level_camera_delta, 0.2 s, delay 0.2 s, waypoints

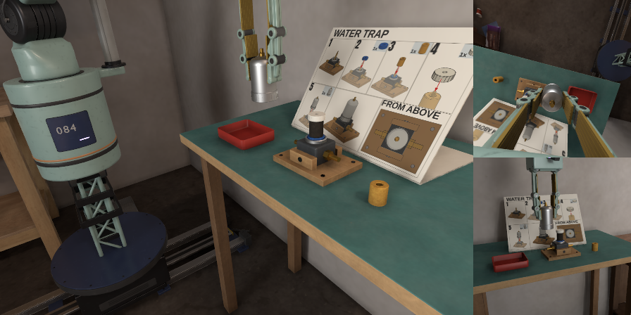R 46 113 656, 1 100 0, -63 1 78, 53. Camera 330, -4 43 90, 100 9 0

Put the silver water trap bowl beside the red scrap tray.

R471552510501576501491
